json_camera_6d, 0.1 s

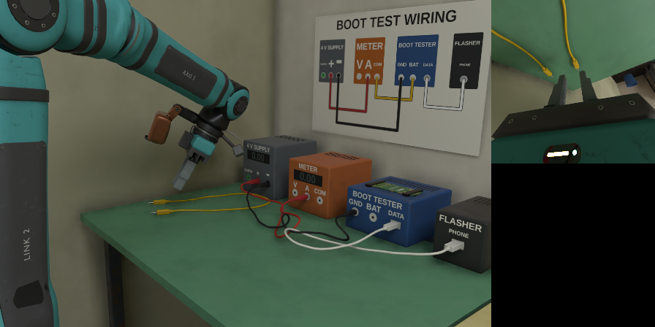R -154 44 1059, -50 86 9, 20 22 -96, 25. Camera 344, 0 -98 -22
{"arm": {"position": [-0.154, 0.044, 1.059], "rotation": [0.845, 0.456, 0.280, 0.200, 0.215, -0.956], "gripper": 0.025}}

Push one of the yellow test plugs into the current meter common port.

{"arm": {"position": [-0.162, 0.056, 1.058], "rotation": [0.826, 0.438, 0.356, 0.294, 0.204, -0.934], "gripper": 0.025}}
